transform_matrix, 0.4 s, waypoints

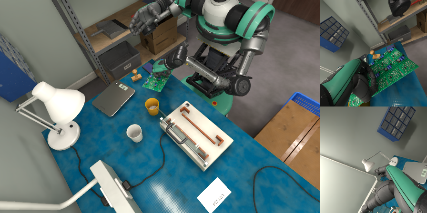R 537 -50 427, 63 77 9, 77 -60 -21, 96, tips 15 -12 123, 21 106 124, 4 106 125, -13 107 122, -28 104 102. L 517 -4 128, 1 -2 -100, -33 94 -2, 0, tips 17 -38 106, 19 -54 107, 7 -45 63, -10 -43 56, -22 -41 51. Camera 903 485 831, -30 -43 -85, -73 68 -9
right matrix: 0.111 0.770 0.629 0.537 -0.202 -0.602 0.773 -0.050 0.973 -0.213 0.089 0.427; gripper: 0.096; thumb: 0.015 -0.012 0.123; index: 0.021 0.106 0.124; middle: 0.004 0.106 0.125; ring: -0.013 0.107 0.122; little: -0.028 0.104 0.102
left matrix: -0.943 -0.332 0.006 0.517 -0.332 0.943 -0.023 -0.004 0.002 -0.024 -1.000 0.128; gripper: 0.000; thumb: 0.017 -0.038 0.106; index: 0.019 -0.054 0.107; middle: 0.007 -0.045 0.063; ring: -0.010 -0.043 0.056; little: -0.022 -0.041 0.051

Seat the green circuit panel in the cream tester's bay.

right matrix: 0.110 0.769 0.629 0.537 -0.203 -0.602 0.772 -0.050 0.973 -0.213 0.089 0.427
left matrix: -0.703 -0.711 0.027 0.528 -0.711 0.702 -0.041 0.076 0.010 -0.048 -0.999 0.127; thumb: 0.021 -0.057 0.093; index: 0.023 -0.036 0.094; middle: 0.007 -0.045 0.062; ring: -0.010 -0.043 0.055; little: -0.021 -0.041 0.051
